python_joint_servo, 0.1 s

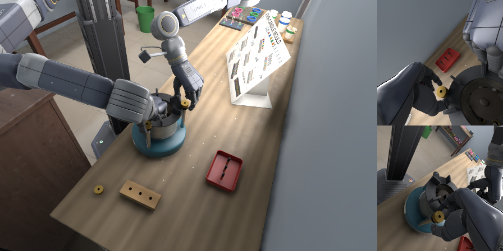R joints 23 85 -89 62 122 -93 -97, 480 -71 168, 0 1 -100, -72 69 1, 19, tips 15 23 124, 15 71 126, 6 43 74, -10 40 66, -22 39 60. L joints 25 97 -102 112 56 -86 108, 460 77 169, 0 -1 -100, -96 -28 0, 19, tips 16 -23 124, 15 -71 126, 6 -43 74, -10 -40 66, -22 -39 59. Torso joints 588. Base. Camera 847 -221 649, -48 41 -77, 55 83 10
right.servo_j([0.397, 1.486, -1.556, 1.076, 2.134, -1.619, -1.692])
right.gripper.move(0.019)
right.move_thumb(0.015, 0.023, 0.124)
right.move_index(0.015, 0.071, 0.126)
right.move_middle(0.006, 0.043, 0.074)
right.move_ring(-0.010, 0.040, 0.066)
right.move_little(-0.022, 0.039, 0.060)
left.servo_j([0.435, 1.696, -1.784, 1.952, 0.971, -1.494, 1.889])
left.gripper.move(0.019)
left.move_thumb(0.016, -0.023, 0.124)
left.move_index(0.015, -0.071, 0.126)
left.move_middle(0.006, -0.043, 0.074)
left.move_ring(-0.010, -0.040, 0.066)
left.move_little(-0.022, -0.039, 0.059)
torso.move(0.588)
base.move(0.000, 0.000, 0.000)

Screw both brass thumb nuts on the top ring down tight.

right.servo_j([0.277, 1.501, -1.567, 0.949, 2.101, -1.793, -1.951])
right.move_index(0.015, 0.071, 0.125)
right.move_ring(-0.010, 0.040, 0.065)
right.move_little(-0.022, 0.039, 0.059)
left.servo_j([0.316, 1.665, -1.764, 1.851, 1.054, -1.702, 2.129])
left.move_index(0.015, -0.071, 0.125)
